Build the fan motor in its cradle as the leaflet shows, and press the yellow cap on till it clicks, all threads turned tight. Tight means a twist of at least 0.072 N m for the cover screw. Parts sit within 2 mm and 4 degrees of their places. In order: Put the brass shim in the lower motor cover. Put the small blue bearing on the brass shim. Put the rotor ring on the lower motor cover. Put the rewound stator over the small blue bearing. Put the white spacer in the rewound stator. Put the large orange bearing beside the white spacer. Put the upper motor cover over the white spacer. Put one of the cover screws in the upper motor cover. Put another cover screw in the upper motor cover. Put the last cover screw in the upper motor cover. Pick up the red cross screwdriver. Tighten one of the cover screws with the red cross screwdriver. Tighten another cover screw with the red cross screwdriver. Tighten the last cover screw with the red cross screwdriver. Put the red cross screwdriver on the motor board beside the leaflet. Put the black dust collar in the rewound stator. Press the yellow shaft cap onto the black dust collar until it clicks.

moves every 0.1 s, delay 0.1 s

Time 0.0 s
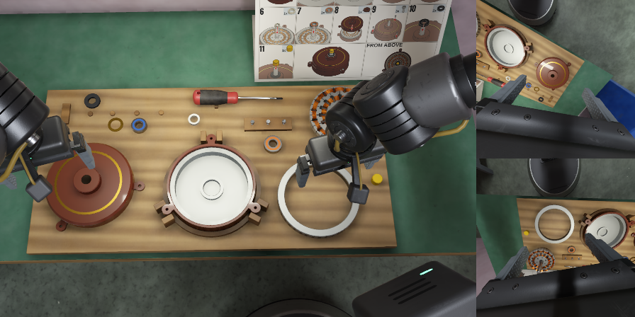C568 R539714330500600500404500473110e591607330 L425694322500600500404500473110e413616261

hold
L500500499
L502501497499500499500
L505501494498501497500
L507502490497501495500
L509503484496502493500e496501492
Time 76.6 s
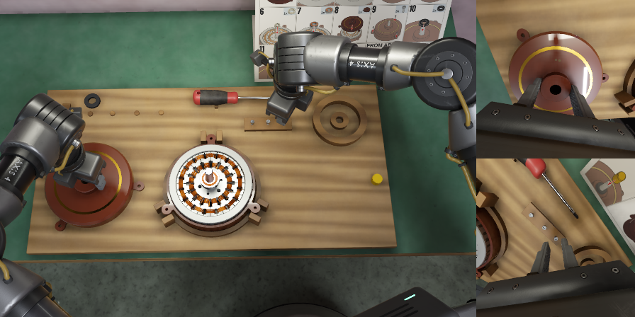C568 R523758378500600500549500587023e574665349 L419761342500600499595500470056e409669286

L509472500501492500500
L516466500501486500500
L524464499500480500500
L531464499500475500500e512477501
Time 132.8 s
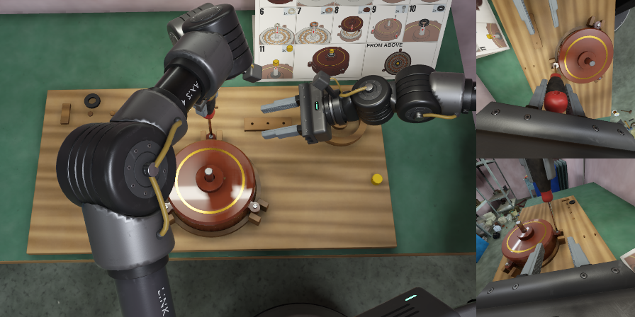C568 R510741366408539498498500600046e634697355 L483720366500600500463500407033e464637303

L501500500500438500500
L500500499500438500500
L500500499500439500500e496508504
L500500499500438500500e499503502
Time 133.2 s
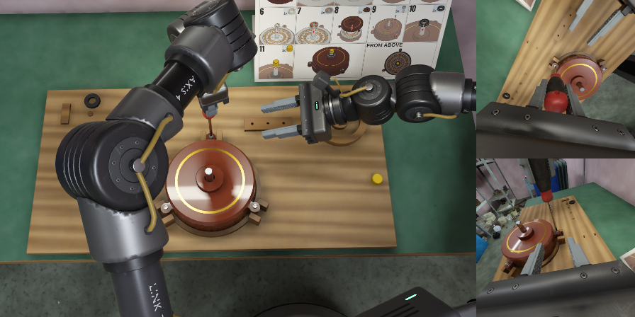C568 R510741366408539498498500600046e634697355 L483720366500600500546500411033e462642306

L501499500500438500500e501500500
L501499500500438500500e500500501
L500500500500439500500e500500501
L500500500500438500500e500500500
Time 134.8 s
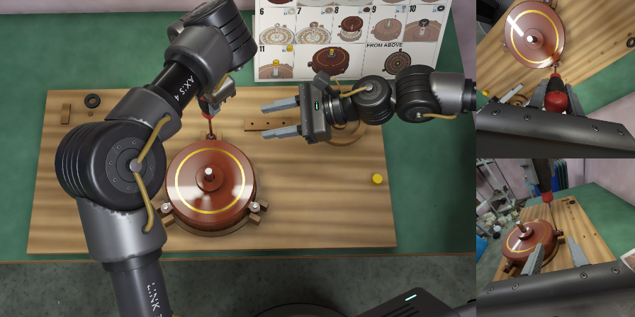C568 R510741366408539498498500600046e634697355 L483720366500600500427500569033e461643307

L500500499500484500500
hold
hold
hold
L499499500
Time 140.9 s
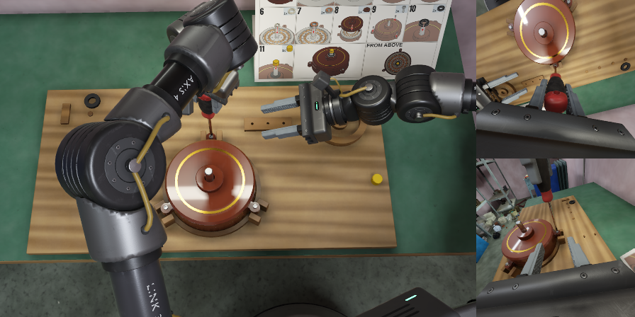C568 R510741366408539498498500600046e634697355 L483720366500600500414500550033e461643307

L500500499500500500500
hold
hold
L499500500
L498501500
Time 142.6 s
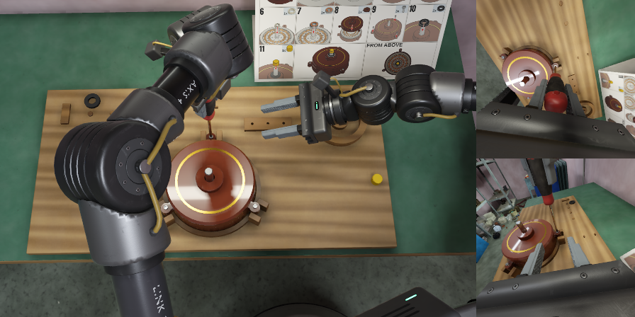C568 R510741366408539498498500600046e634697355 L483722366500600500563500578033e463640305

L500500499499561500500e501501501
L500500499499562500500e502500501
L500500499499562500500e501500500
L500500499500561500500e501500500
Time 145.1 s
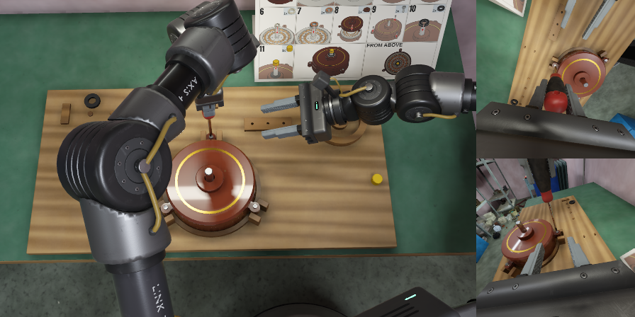C568 R510741366408539498498500600046e634697355 L483720366500600499530499404033e462641306

L500500499500443500500e499501501
L500499500500443500500e500498499
L501499500500443501500e500499498
L500499500500443501500e499501500
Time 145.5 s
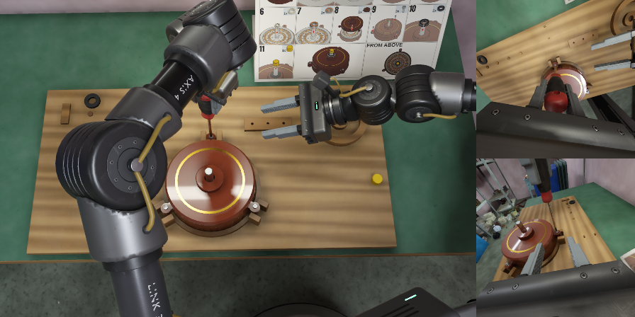C568 R510741366408539498498500600046e634697355 L483720366500600499589499455033e461643307

L500500500500443500500e499501500
L500500500500443500500e499500499
L500500499500443500500e499500499
L501499500500442500500e499500500
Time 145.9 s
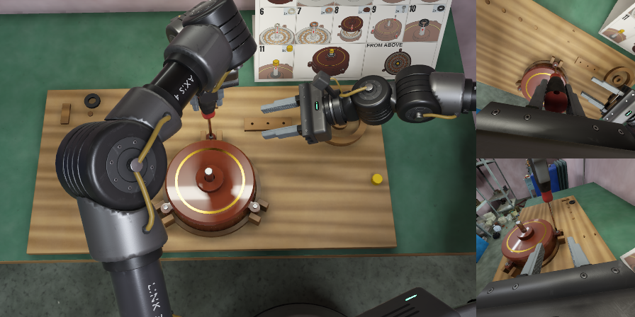C568 R510741366408539498498500600046e634697355 L483720366500600499595500533033e461643307

L501500500500446500500e500498499
L500500500500465500500
L500500499500486500500
hold
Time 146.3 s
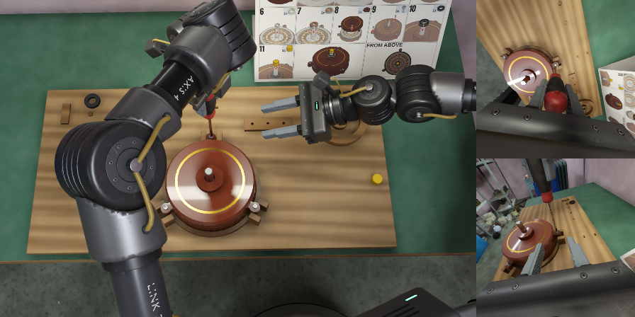C568 R510741366408539498498500600046e634697355 L483720366500600500552500585033e461642307

L500499500
L500499500500500500500
L499500500
L498501501
L498502501
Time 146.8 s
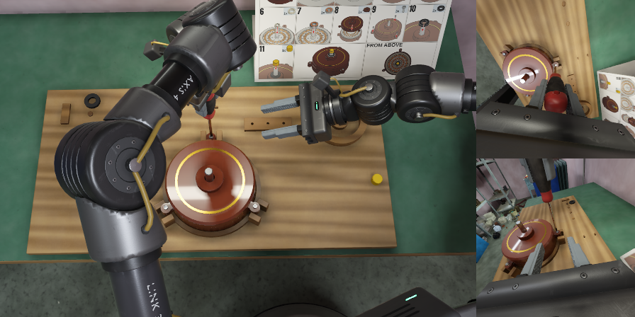C568 R510741366408539498498500600046e634697355 L483720366500600500550500587033e461643307

L499504500
L500505500500512500500
L500503500500532500500
L500501499500549501500
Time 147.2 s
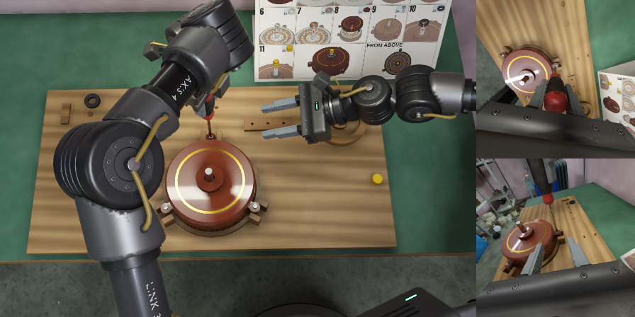C568 R510741366408539498498500600046e634697355 L483722366501600500554500584033e460643307

L500500499500555501500
L500500499500556501500
L500500499500556500500e503497498
L500500499500556500500e500501500
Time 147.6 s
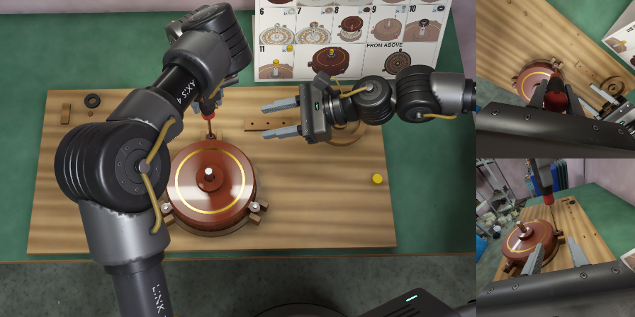C568 R510741366408539498498500600046e634697355 L483722366500600500596500527033e463640305

L499500500500555500500e500502501
L499500500500544500500e500501501
L500500499500523500500
hold
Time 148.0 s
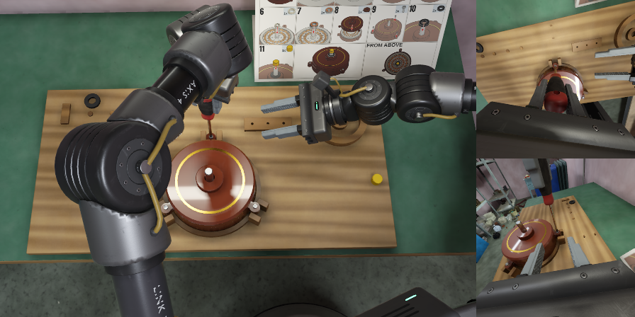C568 R510741366408539498498500600046e634697355 L483722366501600500590499456033e462640305

hold
hold
L500500500500520500500e502500501
L500500500500541501500e502500501
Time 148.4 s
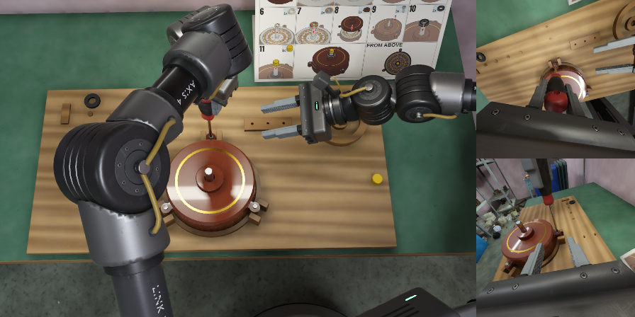C568 R510741366408539498498500600046e634697355 L483722366500600500587500450033e462640305

L500500500500552501500e502500501
L500500500500550500500
L499500500500533500500
Le500501500
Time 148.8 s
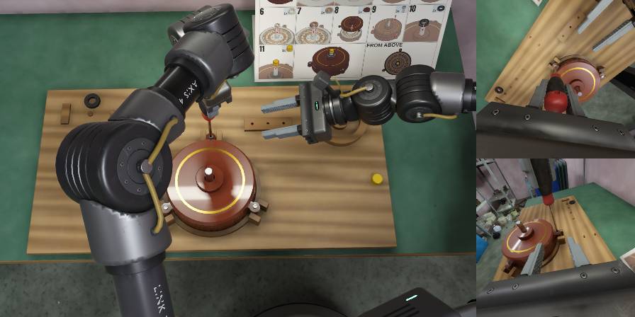C568 R510741366408539498498500600046e634697355 L483722366500600500543500410033e463640305

hold
hold
hold
L500500499
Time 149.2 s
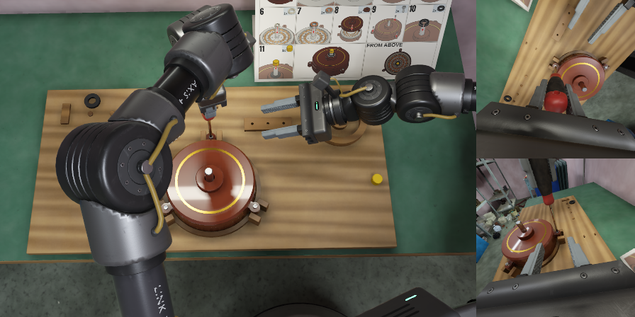C568 R510741366408539498498500600046e634697355 L483722366500600500532500405033e463640305

L500499499
L500495500500499500500
L499490500499496500500
L496489499500488500500
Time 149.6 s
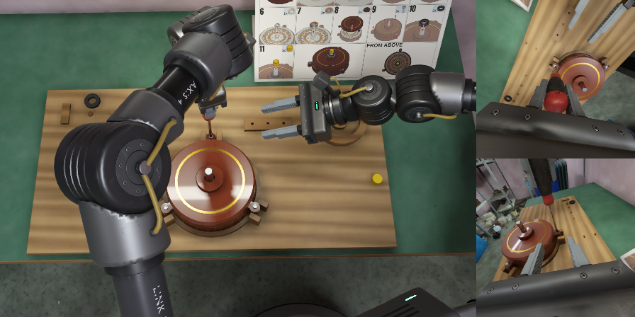C568 R510741366408539498498500600046e634697355 L483722366500600500533500405033e463640305

L492494498500479501500
L485497497500464500500
L479498497500451500500
L475498495500443500500e477505497
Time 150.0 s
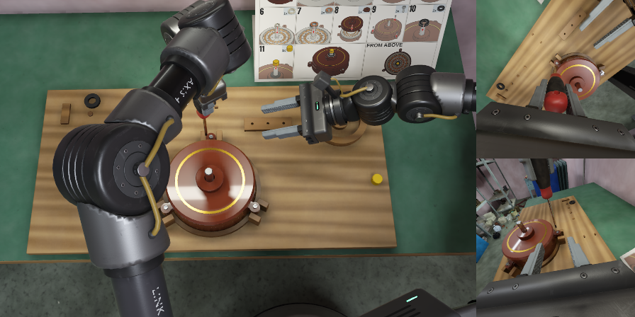C568 R510741366408539498498500600046e634697355 L480718366500600500558500419033e461640304

L475498493500441500500e478502495
L477499489500440500500e478498491
L479499486500440500500e478496488
L480499484500439500500e476497487
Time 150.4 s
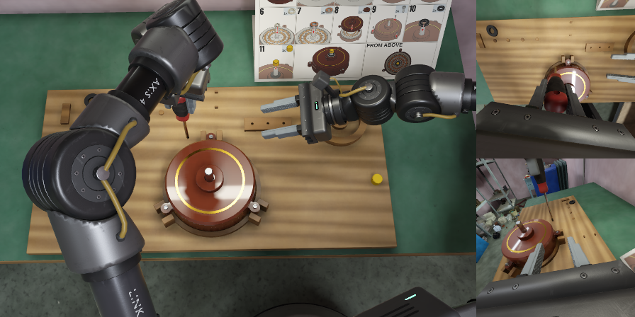C568 R510741366408539498498500600046e634697355 L470718363500600500599500486033e452641302

L481499482500439500500e476496485
L483500480499440500500e476497485
L484500479499440500500e477496483
L487499477500440500500e478495482
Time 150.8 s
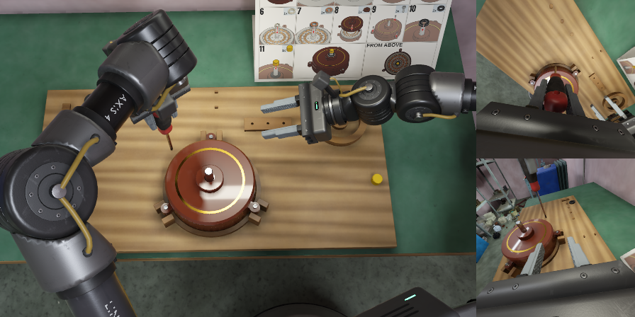C568 R510741366408539498498500600046e634697355 L462718356500600500576500566033e442640297

L489499476500440500500e479495481
L492499475500440500500e480496482
L494500475499439500500e482497482
L497499474499439500500e483498483
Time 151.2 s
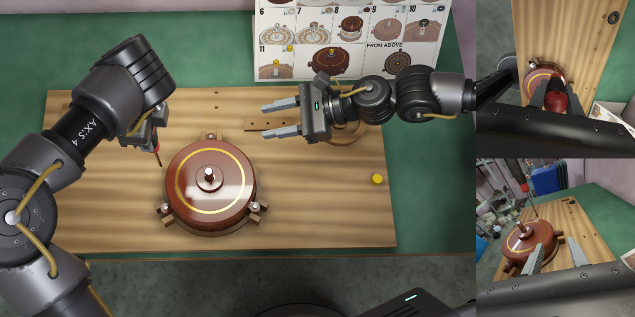C568 R510741366408539498498500600046e634697355 L457718347500600501501499600033e433638289

L499499474499439500500e486495482
L503499474500439500500e487497484
L506500475500440500500e490495485
L508500477500444500500e493495487
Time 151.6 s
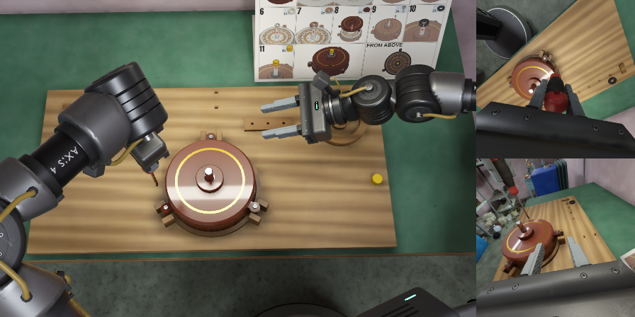C568 R510741366408539498498500600046e634697355 L457718336500600501426499567033e427637282

L508499480500449499500e494496490
L506499485500462499500e494500493
L504500491499476500500e496501497
L502500495499488500500e499501499
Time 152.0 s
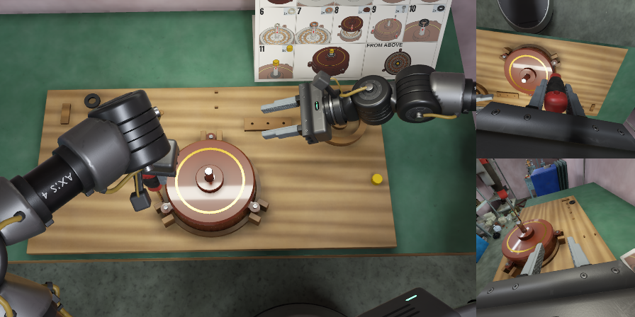C568 R510741366408539498498500600046e634697355 L460718329500600501400500509033e424635278

hold
L501500500500499500500
hold
hold
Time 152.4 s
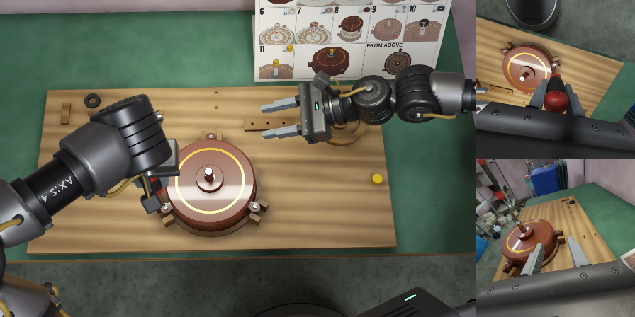C568 R510741366408539498498500600046e634697355 L460718327500600500400500493033e424636278

hold
L501503500
R500500500 L502506499
L502507499
L500506500500504500500
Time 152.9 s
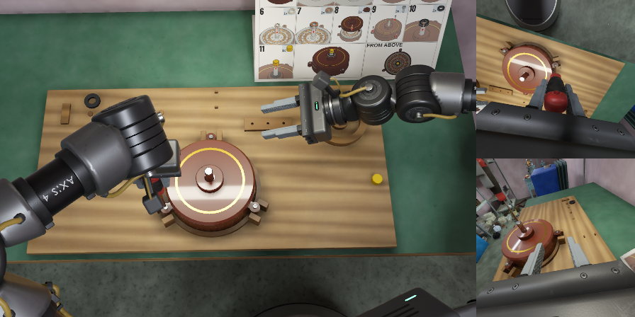C568 R510741366408539498498500600046e634697355 L461719327500600500400500493033e424636279

L500503500500524500500
L500501500500546499500e501496498
L500501500500558499500
L501500500500561500500
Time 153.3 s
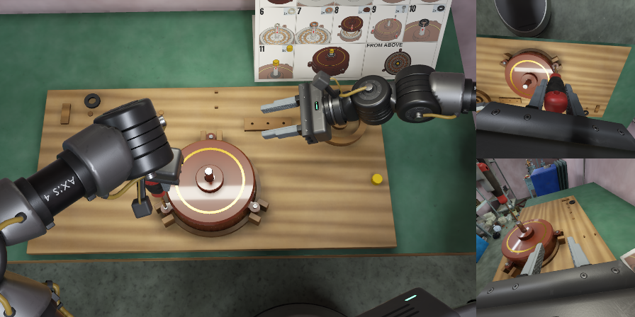C568 R510741366408539498498500600046e634697355 L461721327500600500403500525033e423636279

L501500500500562500500e504495498
L501500500500561500500
L501500500500562500500e504494497
L501500500500562500500
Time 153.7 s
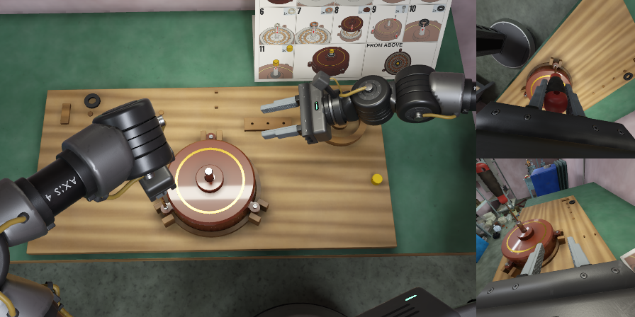C568 R510741366408539498498500600046e634697355 L461721327500600500456500590033e425634278

L500500500500562499500e504495497
L500500500500562499500
L500501500500563499500e499501500
L500501499500562500500
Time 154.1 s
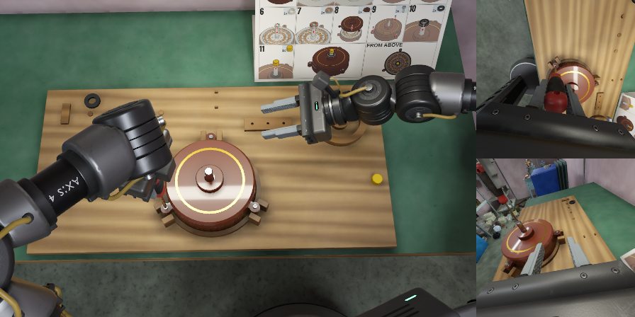C568 R510741366408539498498500600046e634697355 L461721327500600500541500591033e427632277

L500501499500562500500
L500501500500562500500
L500501500500561500500
L499501500500562499500e496505501
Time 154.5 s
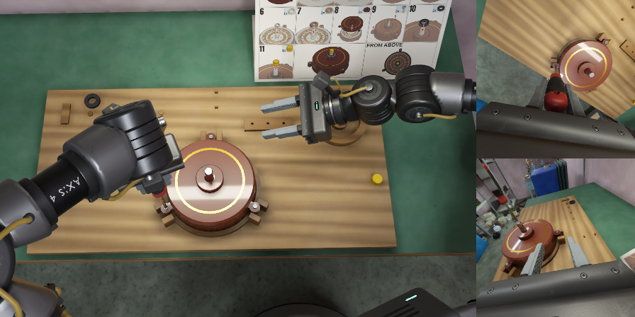C568 R510741366408539498498500600046e634697355 L461721327500600500596500528033e427632277

L499501500500562499500
L499501500500562500500
L500501500500562500500
L500501500500562500500e498502501
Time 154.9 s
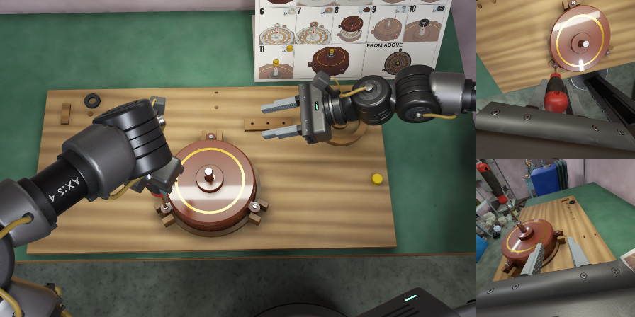C568 R510741366408539498498500600046e634697355 L461721327500600500583500445033e427632277

L500501500500562500500
L500501500500562500500
L500501500500562499500
L500501500500562500500
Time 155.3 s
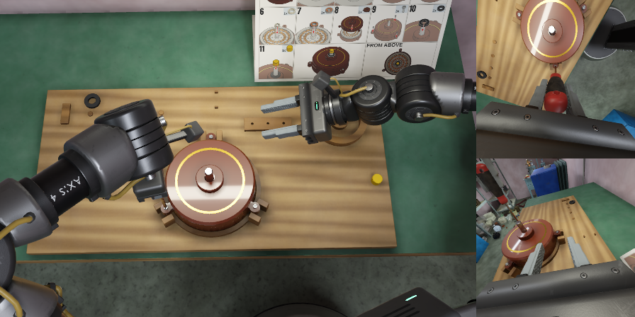C568 R510741366408539498498500600046e634697355 L461721327499600500512500401033e427632277

L500501500500563500500e505494497
L500501500500558500500
L500501500500538500500
hold
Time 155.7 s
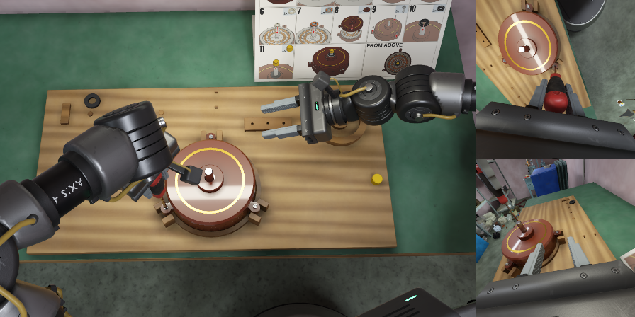C568 R510741366408539498498500600046e634697355 L461721327499600500433500426033e428630276

hold
hold
L500497500
L500493500500496500500
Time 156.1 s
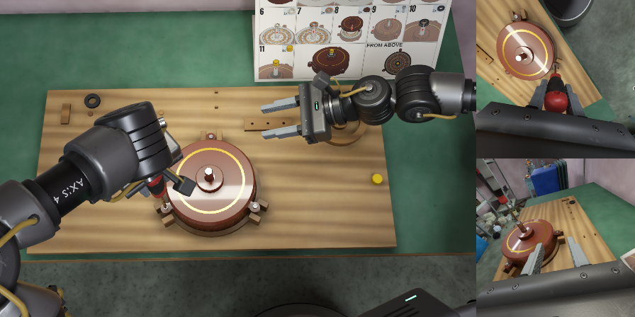C568 R510741366408539498498500600046e634697355 L461721327499600500423500436033e429630276

L500493500500476500500
L500496499500453500500
L500499500500441500500e496504502
L500500500500439500500
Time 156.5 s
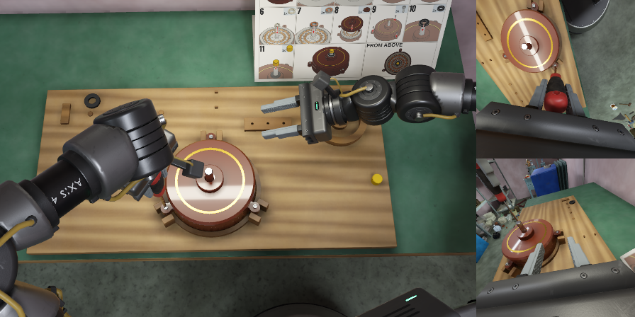C568 R510741366408539498498500600046e634697355 L461719327499600500457500410033e428630276

L501500500500439500500
L500500500500439500500e495505502
L500500500501438500500
L500500499501438500500
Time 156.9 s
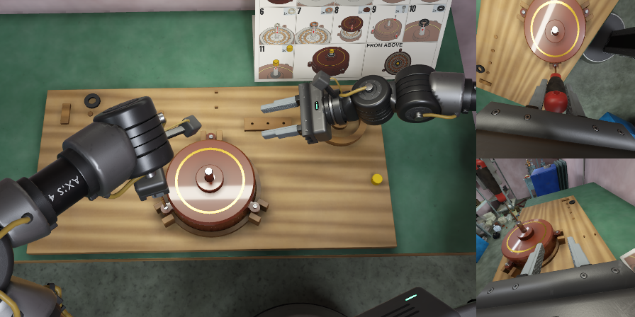C568 R510741366408539498498500600046e634697355 L461719327500600499540500409033e426632277

L501500499500438500500e496505501
L501500500500437500500
L501499501500437500500
L501499500500439500500e496505502
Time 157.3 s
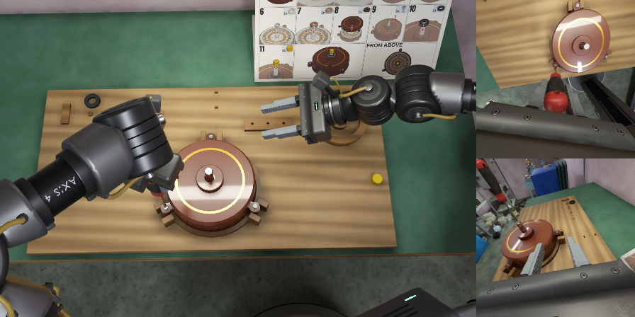C568 R510741366408539498498500600046e634697355 L461719327500600500596500472033e425634278

L500500500500439500500
L500500500500438500500
L500500500500438500500e498503501
L500500500500438500500e503495497
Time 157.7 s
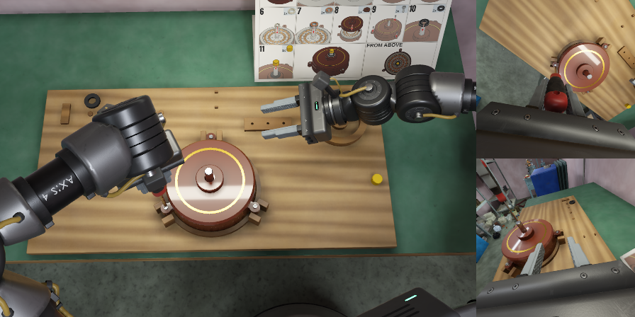C568 R510741366408539498498500600046e634697355 L461719327500600500583500555033e423637279

L500500500500438500500
L500499500500438500500e500500500
L500500500500437500500
L499500500500438500500e501498499
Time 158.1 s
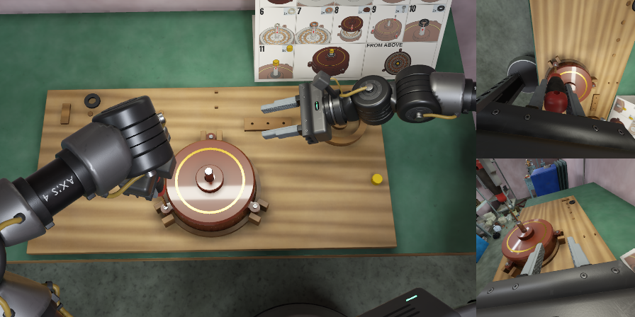C568 R510741366408539498498500600046e634697355 L461719327500600500523500597033e423637279

L499500500500437500500e502496498
L500499500500442500500
L501499500500462500500
L500500500500485500500
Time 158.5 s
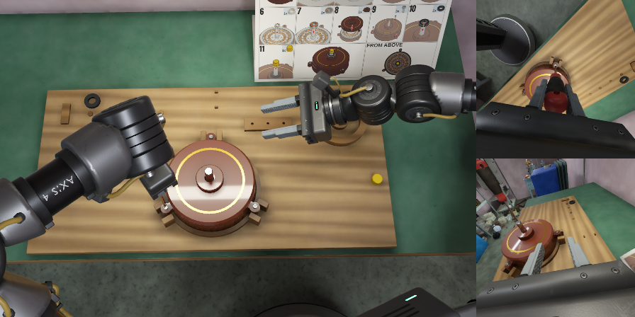C568 R510741366408539498498500600046e634697355 L461719327500600500435500576033e423636279

hold
hold
hold
L500500498
L500501498
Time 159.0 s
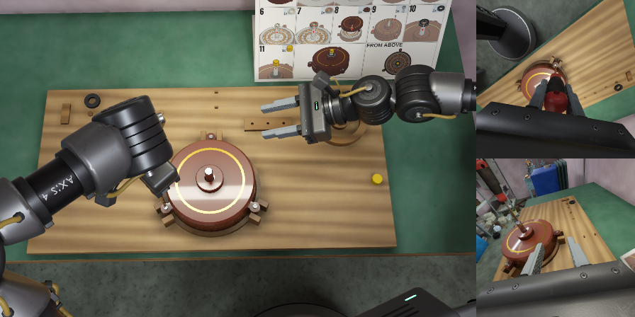C568 R510741366408539498498500600046e634697355 L461719327500600500431500572033e423637279

L500503499
L500505499500503500500e500500500
L500504500500524500500e502498499
L501502499500546500500e503496498
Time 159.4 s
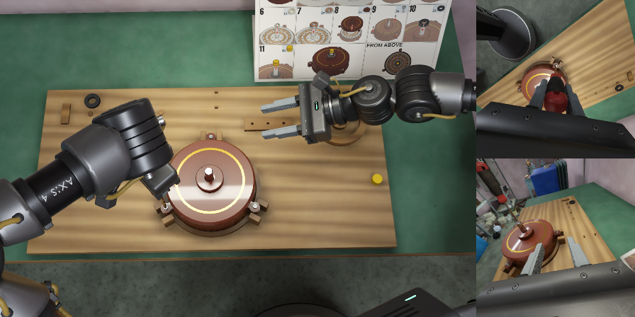C568 R510741366408539498498500600046e634697355 L461721327500600501432500573033e423637279

L501500499499558500500
L501500499499562500500
L500500500499562500500e504495498
L500500499499561500500
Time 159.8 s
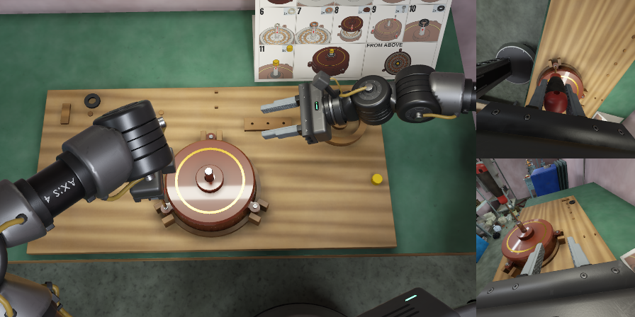C568 R510741366408539498498500600046e634697355 L461721327500600501499499600033e424636278

L500500499500562500500e504494498
L500501499500562500500
L500501500499562500500e505494498
L500501500499562500500
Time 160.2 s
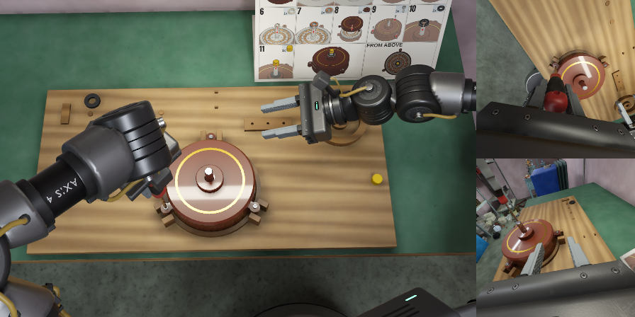C568 R510741366408539498498500600046e634697355 L461721327500600500575500566033e425633277

L500501500499562500500e500500501
L500501500500562500500
L499501500500561499500
L499501500500561499500
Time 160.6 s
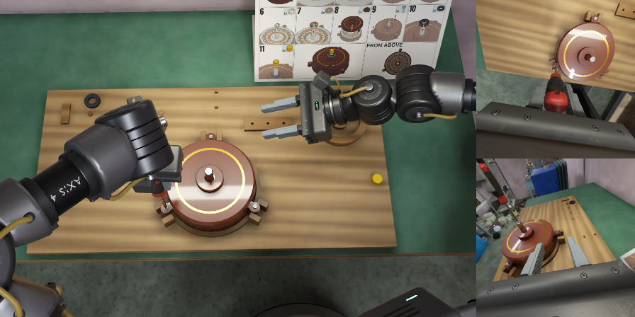C568 R510741366408539498498500600046e634697355 L461721327500600500599500485033e426632277

L500501500500563500500
L501501500500563500500e498504502
L500501500500562500500
L500501500499561500500
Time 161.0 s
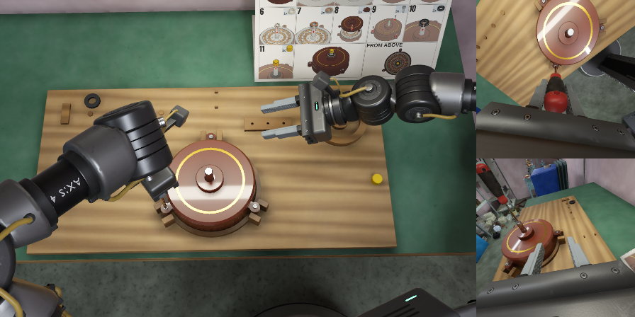C568 R510741366408539498498500600046e634697355 L461721327499600500552500414033e427632277

L500501500500562499500
L500501500500562500500e497503501
L500501500500561500500
L500501500499558500500
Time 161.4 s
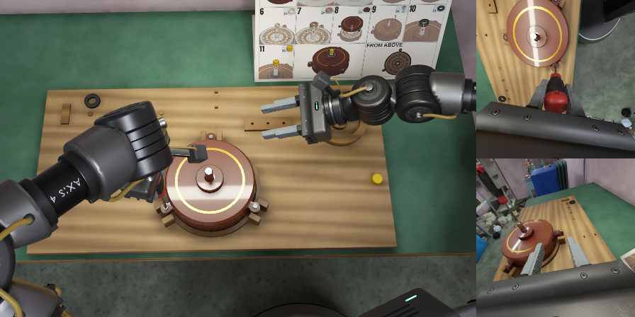C568 R510741366408539498498500600046e634697355 L461721327499600500469500405033e427632277

L500501500499538499500
L500501500500515499500
L500501500500503499500
hold
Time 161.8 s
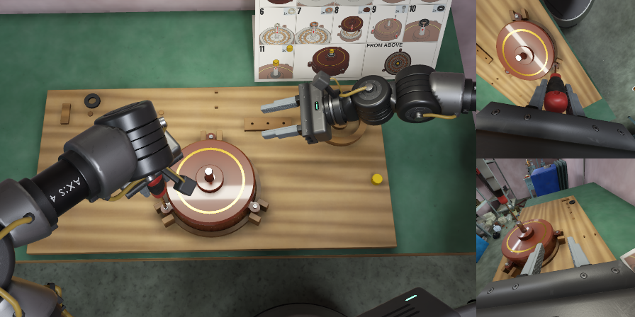C568 R510741366408539498498500600046e634697355 L461721327499600500424500436033e426632277

hold
L500497500
L500493500500495500500
L500493499500475500500
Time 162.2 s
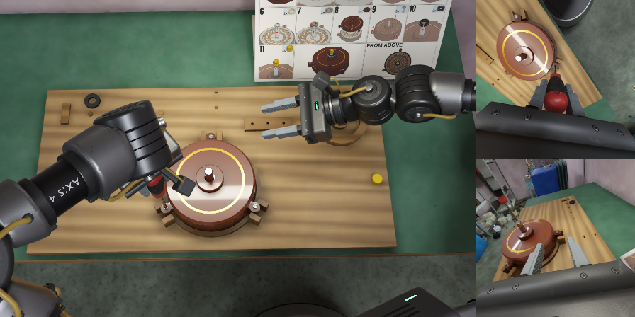C568 R510741366408539498498500600046e634697355 L461721327500600500423500436033e426632277

L501496499500453500500e499501500
L501499499500441500500e498504502
L500500500500439500500
L500500500500439500500
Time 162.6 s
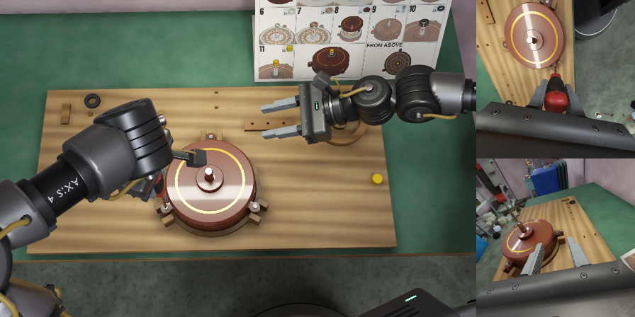C568 R510741366408539498498500600046e634697355 L461719327500600500467500406033e426633277

L500500500500438500500e496505502
L501500500500439500500
L501499500500438500500
L501499500500438500500e497504501
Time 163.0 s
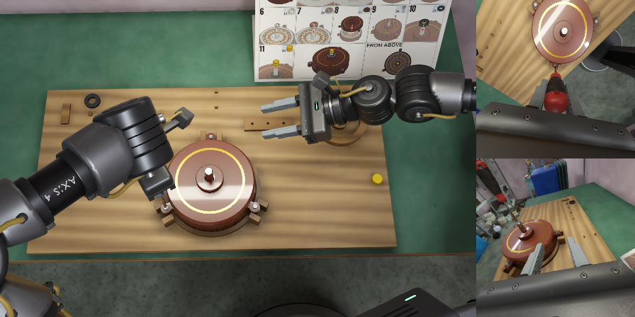C568 R510741366408539498498500600046e634697355 L461719327500600499559500419033e424635278

L500500500500437500500
L500500499500438500500e498502501
L500500499500438500500e502496498
L500500500500438501500
